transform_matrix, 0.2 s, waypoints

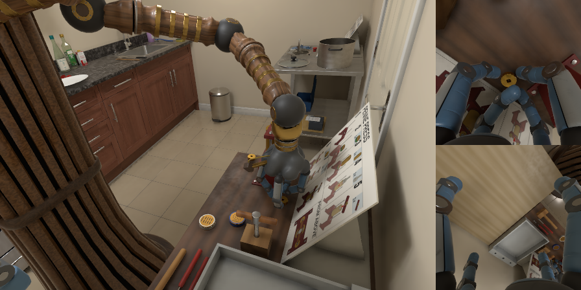R 550 -435 368, 0 0 -100, 0 100 0, 195, tips 0 -110 179, 109 0 179, 0 109 179, -109 0 179. L 696 221 33, 0 0 -100, -100 3 0, 1, tips 0 32 179, 32 0 179, 0 11 144, -32 0 179. Camera 809 -354 590, -41 74 -53, 90 43 -10
right matrix: -1.000 0.000 -0.002 0.550 0.000 1.000 -0.002 -0.435 0.002 -0.002 -1.000 0.368; gripper: 0.195; thumb: 0.000 -0.110 0.179; index: 0.109 0.000 0.179; middle: 0.000 0.109 0.179; ring: -0.109 0.000 0.179
left matrix: -0.033 -0.999 -0.001 0.696 -0.999 0.033 -0.002 0.221 0.002 0.001 -1.000 0.033; gripper: 0.001; thumb: 0.000 0.032 0.179; index: 0.032 0.000 0.179; middle: 0.000 0.011 0.144; ring: -0.032 0.000 0.179

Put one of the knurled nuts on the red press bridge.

right matrix: -1.000 0.000 -0.001 0.550 0.000 1.000 -0.001 -0.435 0.001 -0.001 -1.000 0.368
left matrix: -0.033 -0.999 0.002 0.696 -0.999 0.033 -0.001 0.221 0.001 -0.002 -1.000 0.024; gripper: 0.000; index: 0.033 0.000 0.179; middle: 0.000 0.017 0.135
